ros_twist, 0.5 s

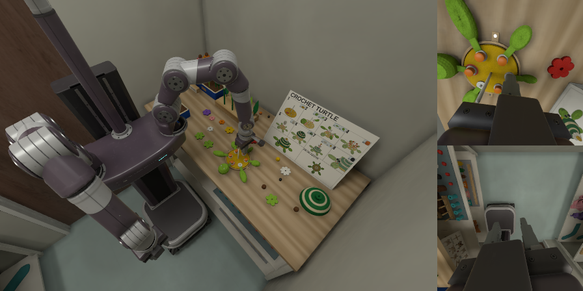R 413 -126 122, 1 0 -100, 18 -98 0, 44. L 270 439 39, 1 1 -100, 0 100 1, 0. Base. Camera 668 -26 876, -49 37 -79, 65 76 -4

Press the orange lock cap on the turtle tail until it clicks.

right_twist: {linear: {x: 0.001, y: 0.002, z: 0.000}, angular: {x: 0.00, y: 0.00, z: 0.00}}
right_gripper: {position: 0.044}
left_twist: {linear: {x: -0.003, y: 0.018, z: 0.086}, angular: {x: 0.02, y: -0.01, z: -0.10}}
left_gripper: {position: 0.000}
cmd_vel: {linear: {x: 0.000, y: 0.000}, angular: {z: 0.000}}
